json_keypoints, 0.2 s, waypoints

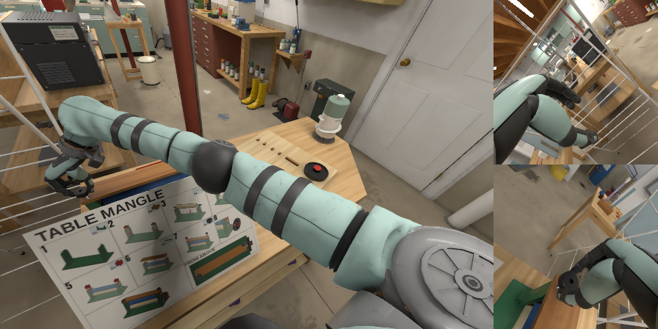R 585 131 197, -3 -3 -100, 15 99 -3, 15, tips 13 19 104, 13 55 106, 6 37 56. L 496 399 361, 39 0 -92, -92 0 -39, 46, tips 12 -10 105, 17 -69 106, 3 -69 105. Base. Head -31 37. Camera 141 -42 599, 59 -42 -69, -52 -85 8
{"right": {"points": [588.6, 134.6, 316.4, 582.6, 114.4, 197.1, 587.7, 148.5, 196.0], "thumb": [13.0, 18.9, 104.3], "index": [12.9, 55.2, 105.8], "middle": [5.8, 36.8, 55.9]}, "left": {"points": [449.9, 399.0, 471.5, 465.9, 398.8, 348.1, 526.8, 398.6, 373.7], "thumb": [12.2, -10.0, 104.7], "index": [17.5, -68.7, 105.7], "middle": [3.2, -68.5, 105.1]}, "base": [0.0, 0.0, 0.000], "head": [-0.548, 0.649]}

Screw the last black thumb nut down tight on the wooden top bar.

{"right": {"points": [588.2, 134.0, 311.6, 583.4, 120.9, 192.0, 586.4, 140.7, 191.4], "thumb": [13.7, 24.3, 103.4], "index": [13.5, 49.6, 104.6], "middle": [5.8, 36.9, 56.1]}, "left": {"points": [450.0, 398.6, 471.6, 465.9, 398.6, 348.2, 526.9, 398.3, 373.7], "thumb": [12.3, -9.9, 104.7], "index": [17.4, -69.3, 105.6]}, "head": [-0.547, 0.649]}
